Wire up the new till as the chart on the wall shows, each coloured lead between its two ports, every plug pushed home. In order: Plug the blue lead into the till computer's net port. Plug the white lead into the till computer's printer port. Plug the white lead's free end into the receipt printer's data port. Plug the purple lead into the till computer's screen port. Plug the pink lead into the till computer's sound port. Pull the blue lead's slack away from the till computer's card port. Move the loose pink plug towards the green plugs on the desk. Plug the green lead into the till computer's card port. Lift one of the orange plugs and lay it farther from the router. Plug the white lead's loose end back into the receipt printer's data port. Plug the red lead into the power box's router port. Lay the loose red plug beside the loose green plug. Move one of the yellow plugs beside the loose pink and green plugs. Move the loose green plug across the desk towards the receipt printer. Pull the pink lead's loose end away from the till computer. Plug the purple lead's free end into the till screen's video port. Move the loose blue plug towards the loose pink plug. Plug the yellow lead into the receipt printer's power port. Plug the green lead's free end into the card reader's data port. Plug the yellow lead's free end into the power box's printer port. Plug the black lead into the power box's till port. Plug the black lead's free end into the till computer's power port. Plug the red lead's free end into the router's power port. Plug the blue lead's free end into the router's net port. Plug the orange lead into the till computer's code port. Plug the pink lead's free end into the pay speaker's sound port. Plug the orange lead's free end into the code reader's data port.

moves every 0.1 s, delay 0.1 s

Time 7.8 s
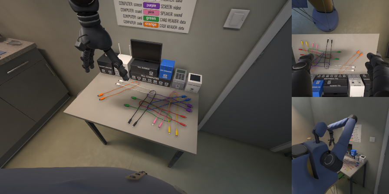C550 R456577352499600500408499538152t500408677i515590678m485590678e560467322 E522549

R499499499
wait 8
Rt500501500i500499500m500499500
R500499499t500509500i500491500m500491500
Rt500512500i500488500m500488500
Rt500511499i500489499m500489499
Rt500508499i500490499m500490499
Rt500507500i500489500m500489500
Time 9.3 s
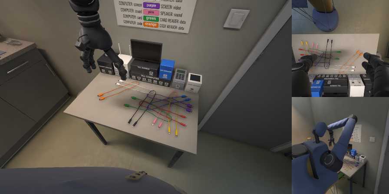C550 R456577352499600500408499538133t500421677i515577678m485577678e560467322 E522549

Rt500506500i500488500m500488500
Rt500506500i500488500m500488500
Rt500507500i500488500m500488500
Rt500508500i500488500m500488500
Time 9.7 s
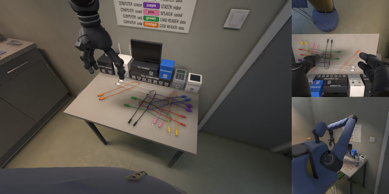C550 R456577352499600500408499538111t500429677i515563678m485563678e560467322 E522549

Rt500508500i500488500m500488500
Rt500509500i500488498m500488498
Rt500509500i500488493m500488493
Rt500510500i500488487m500488487
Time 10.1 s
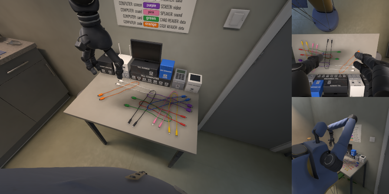C550 R456577352499600500408499538086t500439677i515548677m485548677e560467322 E522549

Rt500510500i500487485m500487485
Rt500510498i500489489m500489489
Rt500512490i500490494m500490494
Rt500512485i500491498m500491498
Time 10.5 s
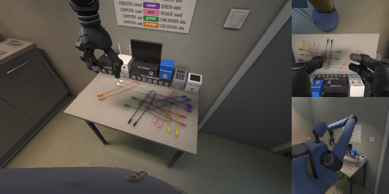C550 R456577352499600500408499538058t500452676i515532661m485532661e560467322 E522549

Rt500512485i500494500m500494500
Rt500510491i500495500m500495500
Rt500508496i500495500m500495500
Rt500506499
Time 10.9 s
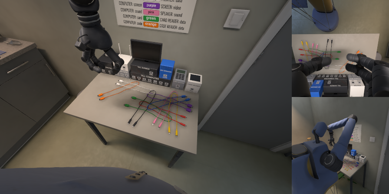C550 R456577352499600500408499538034t500467659i515524660m485524660e560467322 E522549

Rt500505500
Rt500507500
Rt500504499i500499499m500499499
Rt500508496i500494497m500494497
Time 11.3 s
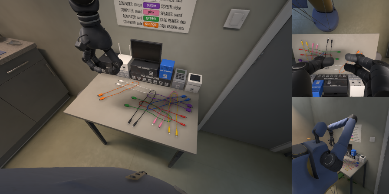C550 R456577352499600500408499538024t500474659i515521660m485521660e560467322 E522549

Rt500501500i500499500m500499500
Rt500505498i500495499m500495499
Rt500499502i500503502m500503502
hold
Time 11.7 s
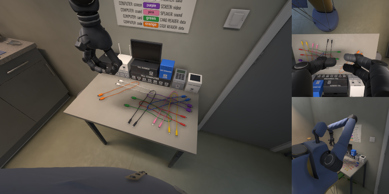C550 R456577352499600500408499538015t500479657i515517659m485517659e560467322 E522549

hold
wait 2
R499498498
hold
hold
